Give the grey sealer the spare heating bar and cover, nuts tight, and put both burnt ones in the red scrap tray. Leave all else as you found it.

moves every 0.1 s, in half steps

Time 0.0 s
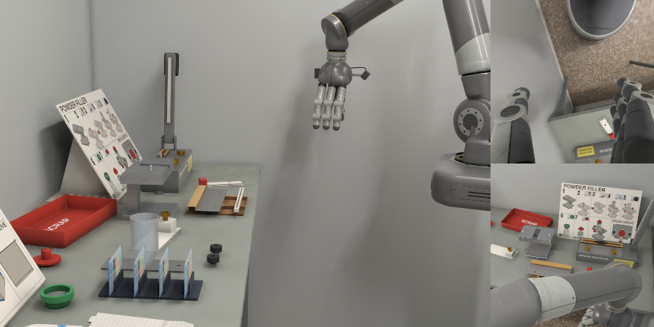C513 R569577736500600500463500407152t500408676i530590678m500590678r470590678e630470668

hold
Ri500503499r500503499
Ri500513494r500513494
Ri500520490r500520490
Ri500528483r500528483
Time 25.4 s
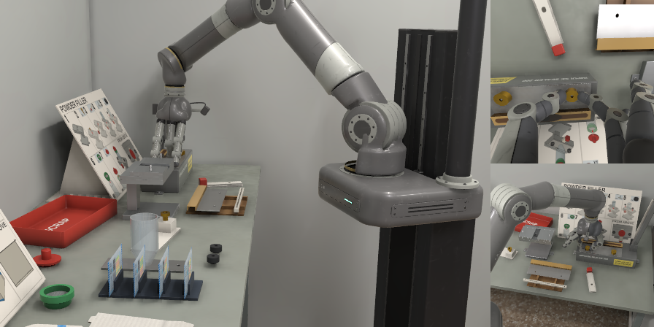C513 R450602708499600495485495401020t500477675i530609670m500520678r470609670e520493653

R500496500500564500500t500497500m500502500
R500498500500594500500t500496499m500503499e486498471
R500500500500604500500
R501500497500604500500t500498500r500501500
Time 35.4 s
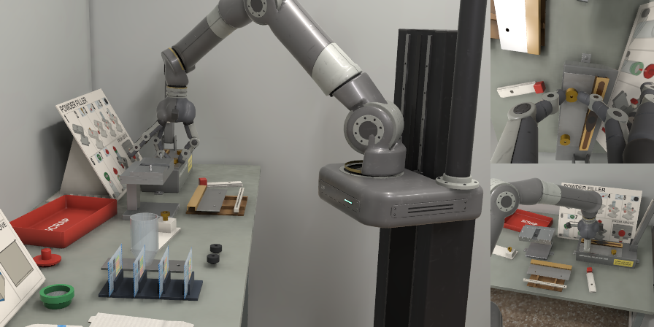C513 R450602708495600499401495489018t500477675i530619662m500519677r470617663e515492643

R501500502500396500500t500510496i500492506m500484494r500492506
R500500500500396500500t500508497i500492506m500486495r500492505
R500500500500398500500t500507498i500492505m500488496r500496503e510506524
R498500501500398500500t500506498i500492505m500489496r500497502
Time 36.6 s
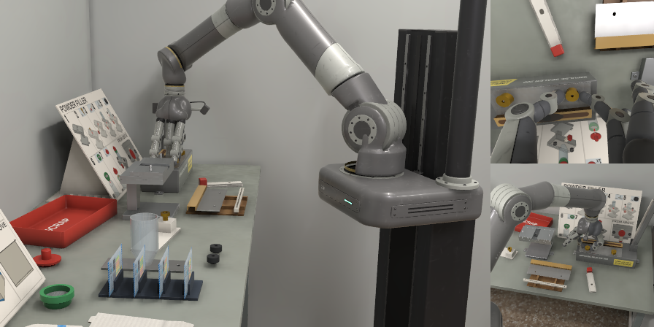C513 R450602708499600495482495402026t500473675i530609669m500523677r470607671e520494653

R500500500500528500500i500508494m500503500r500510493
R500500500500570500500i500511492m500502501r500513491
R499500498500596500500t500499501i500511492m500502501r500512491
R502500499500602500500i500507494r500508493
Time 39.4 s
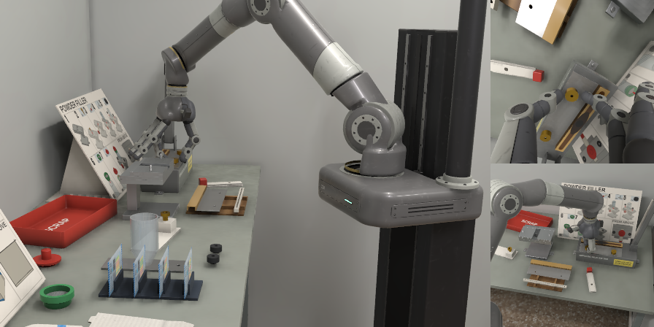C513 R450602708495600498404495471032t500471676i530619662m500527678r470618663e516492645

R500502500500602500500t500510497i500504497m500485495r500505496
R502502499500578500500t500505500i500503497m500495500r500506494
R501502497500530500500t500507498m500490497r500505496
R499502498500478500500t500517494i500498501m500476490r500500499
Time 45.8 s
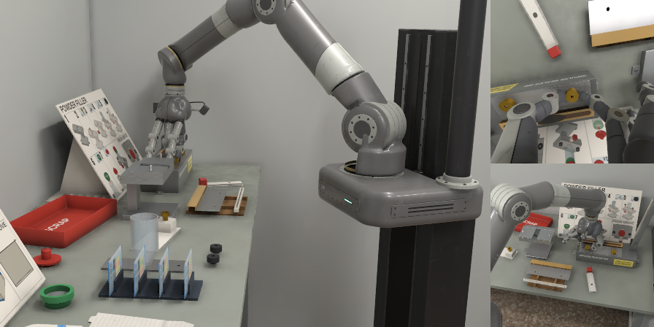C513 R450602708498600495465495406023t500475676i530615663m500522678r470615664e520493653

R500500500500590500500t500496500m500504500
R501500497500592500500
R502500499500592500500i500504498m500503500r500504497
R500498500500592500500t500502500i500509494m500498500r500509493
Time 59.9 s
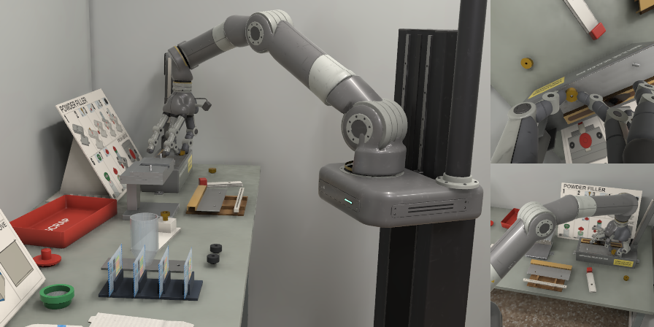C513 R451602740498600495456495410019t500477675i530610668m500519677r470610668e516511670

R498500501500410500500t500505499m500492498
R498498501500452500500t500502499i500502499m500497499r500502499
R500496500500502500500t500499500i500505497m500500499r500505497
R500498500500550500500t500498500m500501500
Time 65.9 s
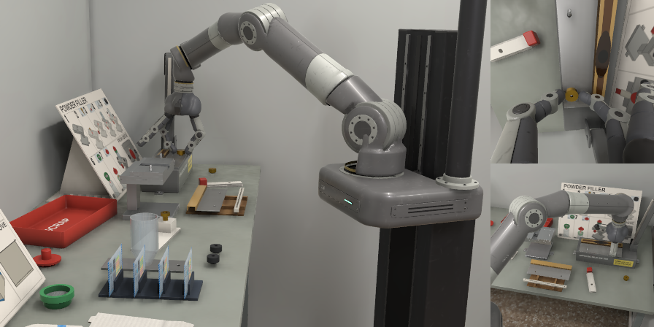C513 R451602740495600501402494520023t500475676i530621661m500522678r470624657e511508662

R500502500500524500500t500511496i500501499m500482493r500496504
R500500500500472500500t500513495i500496503m500480492r500493506
R500500500500426500500t500514495i500493506m500480492r500493506
R501500502500404500500t500514495i500493505m500480492r500492506
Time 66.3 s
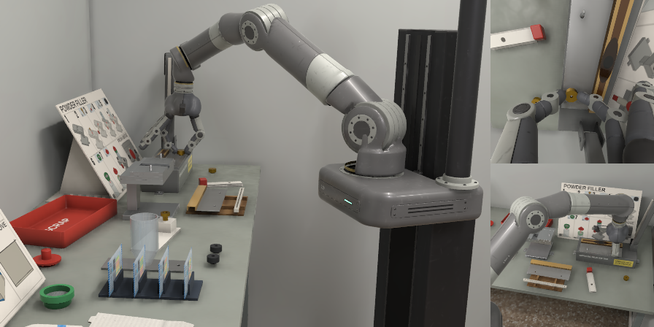C513 R451603740494600499401494488019t500477675i530614666m500518677r470618663e512508663

R501498502500400500500i500495504r500492506
R501498502500400500500t500513496i500496503m500481493r500492506
R501500502500402500500t500512496i500494504m500482493r500492505
R498500501500402500500i500497502m500483493r500492505
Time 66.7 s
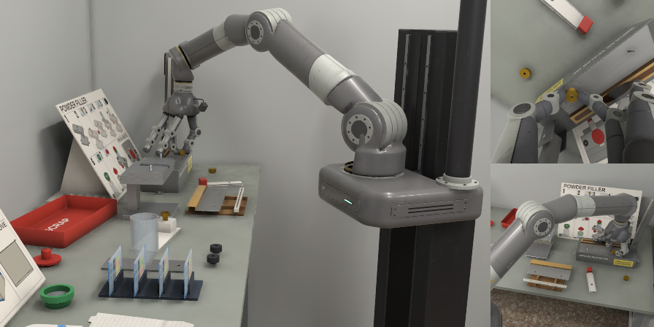C513 R452602740496600496437494423019t500477675i530608670m500519677r470608670e516510669

R498500501500402500500t500510497m500484494r500494504
R498500501500406500500t500508498i500499500m500488496r500495503
R498498501500442500500t500503499i500499500m500495498r500499500
R498496501500492500500t500499500i500501500m500501500r500503498
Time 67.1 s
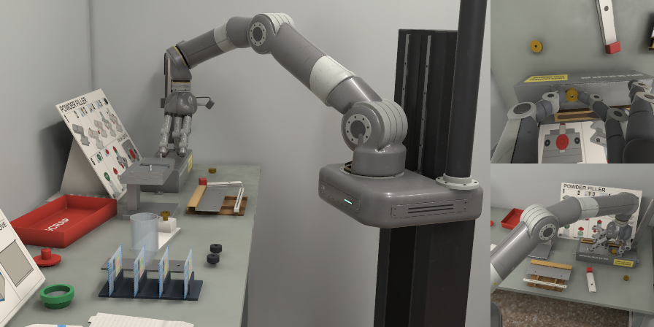C513 R451602741499600494485494401020t500477675i530606671m500520677r470603673e517512673

R500498500500542500500t500498500m500501500
R500498500500580500500t500497500m500502500e487490479
R500498500500596500500t500496500m500502500
R499500498500598500500m500502499
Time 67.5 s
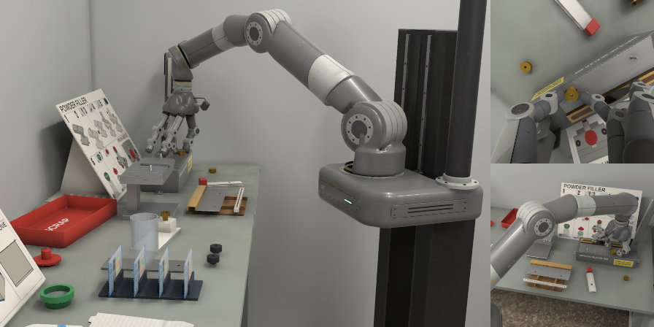C513 R451602741496600496432494427027t500473675i530608670m500523678r470606671e515511669

R502500499500598500500
R502498499500598500500i500507495m500502500r500508494
R501500497500598500500t500504500i500517486m500498501r500518486
R501502497500600500500i500516487
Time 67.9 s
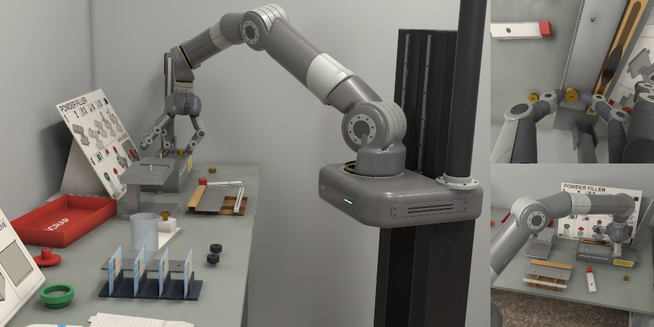C513 R451602740494600500400494495027t500474675i530618663m500524678r470618662e512508664

R500502500500590500500m500497501
Rt500504499i500503498m500494498r500503498
R500502500500492500500t500511496i500495504m500483493r500495504
R500500500500444500500t500518493i500493506m500473488r500493506
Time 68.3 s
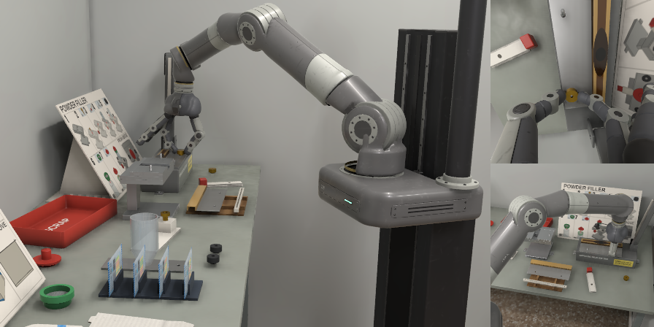C513 R451603741495600501401495514019t500477675i530621660m500519677r470621660e511508662

R500500500500410500500t500513495i500492506m500480492r500492506
R500498500500400500500t500513495i500492506m500480492r500492506
R500498500500402500500i500492506m500482492r500492506
R500500500500402500500t500512496i500492505m500482493r500492505
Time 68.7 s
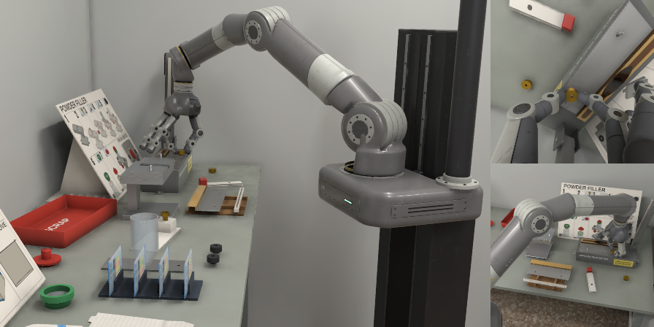C513 R451602740496600497418495442018t500477675i530612667m500519677r470612667e514509667

R501500502500402500500i500492505r500492505
R499498503500402500500i500492505r500492505
R498500501500402500500i500492505m500482493r500492505
R498498501500424500500t500506498i500497501m500490497r500497501
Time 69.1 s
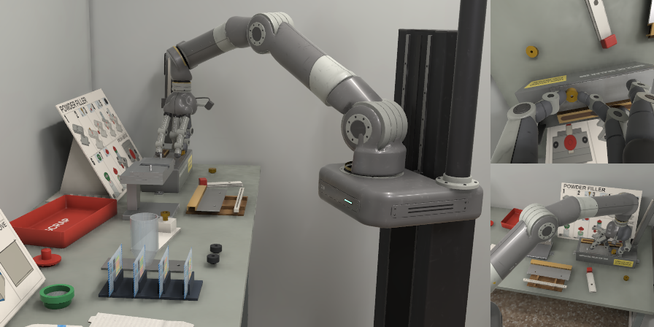C513 R451602740499600495479494402019t500477675i530602673m500519677r470602673e517512672

R498496501500472500500t500501500i500504498m500499500r500504497
R500496500501504502500t500498500i500506496m500501500
Rt500497500m500502499
Rt500496500m500502499
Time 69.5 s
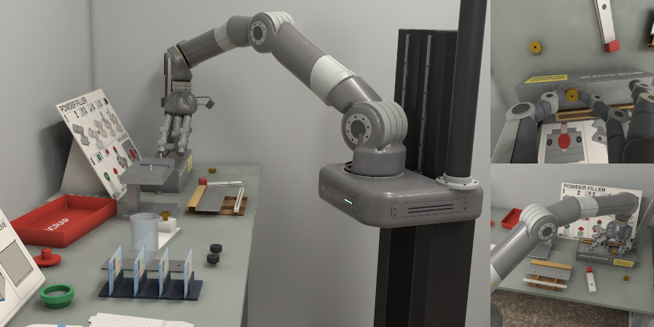C513 R452602741498600495482495402024t500475675i530607670m500522677r470607670e517512672

hold
Rt500499500
R500500500499520498500t500499500i500508495m500503501r500508495
R500500500499560498500t500499500i500511493m500503501r500511493
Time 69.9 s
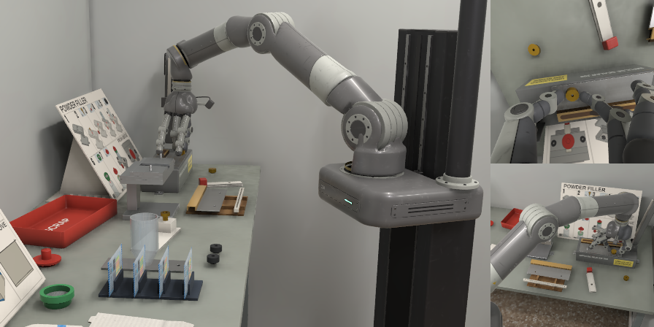C513 R452602741499600495476495403027t500473675i530609668m500523677r470609669e517512672

R499500498500588500500t500498501i500513491m500503501r500512492
R502498499500596500500i500509493r500510492
R502498499500598500500i500506495r500507494e484488472
R500500500500598500500m500501500
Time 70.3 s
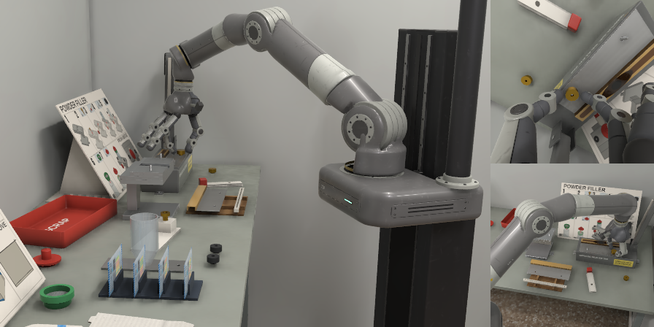C513 R451602741495600497413495451032t500471676i530623659m500526678r470623658e514510668

R499500498500598500500t500503500i500503498m500498500r500503498
R502500499502598499500t500506500m500496500
R502502499500596500500
R499502498500566500500t500504499m500495499r500499501
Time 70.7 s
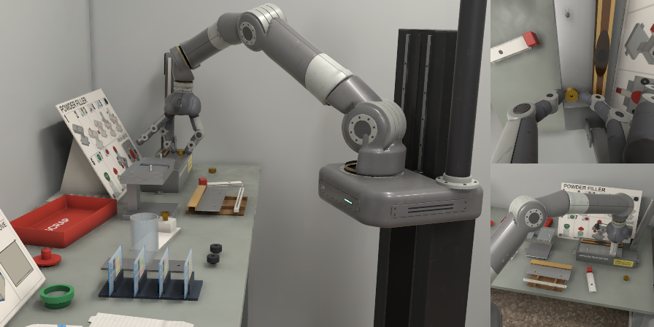C513 R452602741495600501402495521024t500475676i530624658m500523678r470625657e511508662

R500502500500518500500t500512495i500498502m500482493r500496503
R500502500500466500500t500520492i500494505m500471487r500493506
R500500500500424500500t500513495i500490508m500482493r500493506
R500498500500404500500i500491507m500484494r500492506
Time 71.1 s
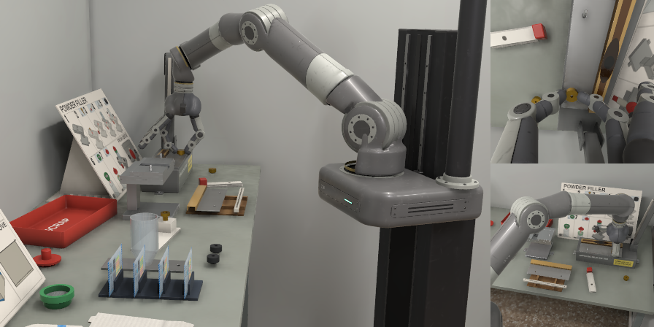C513 R452602741495600499401495487019t500477675i530616664m500519677r470618663e512509664

R500500500500400500500t500511496i500492506r500492506
R500500500500400500500i500492505r500492506
R500500500500402500500i500492505r500492505
R498500501500402500500i500493504r500492505
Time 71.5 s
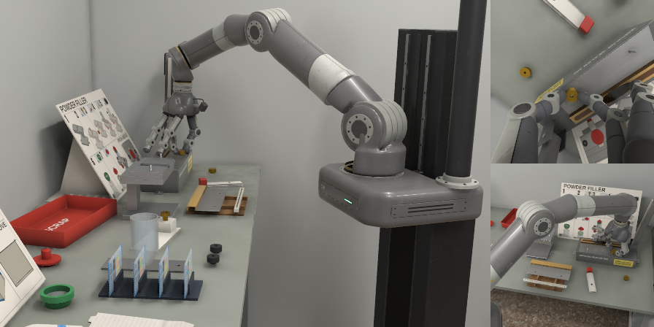C513 R451602741497600496438495422019t500477675i530607671m500519677r470608670e515510669

R500500500500402500500i500493504r500493504
R500498500500408500500t500509497i500495503m500487495r500495503
R500498500500446500500t500503499i500501500m500495499r500501500
R500496500500496500500t500499500i500504498m500501500r500504498
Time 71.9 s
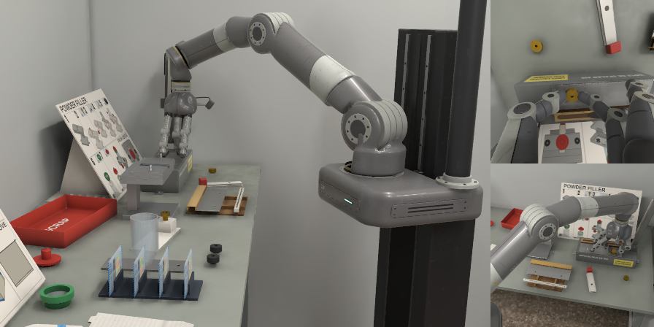C513 R451602741499600495485495401020t500477675i530604673m500520677r470605672e517512673

R500496500500546500500t500498500m500501500
R500498500500582500500t500497500m500502500
R500498500500596500500t500497500i500501499m500502500
R502500499500598500500
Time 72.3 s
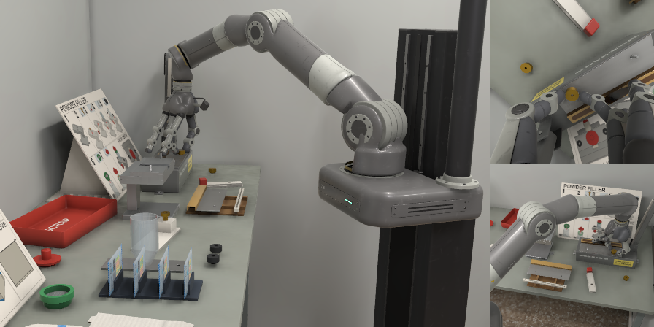C513 R451602741497600496431495428026t500474675i530606671m500523677r470607671e516511670

R501500497500600500500i500504497m500502500r500503498e484490472
R501498497500600500500t500498500i500511492m500502500r500509493
R499500498500598500500t500501500i500518486m500501500r500517487
R500502500500598500500t500506499i500513491m500490498r500512490
